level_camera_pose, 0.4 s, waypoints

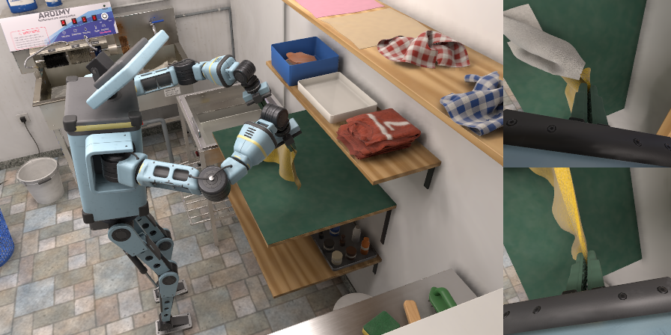R 102 938 1249, 31 89 32, 87 -40 27, 4. L 16 939 1509, 40 91 0, 91 -40 2, 3. Base. Camera 2092, -3 64 77, 100 5 0
R526734562531589532587460527004 L504735627540591500591460502003 B500500500

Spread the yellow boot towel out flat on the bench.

R532735567537587533584454526000 L511735633546589502589454501000
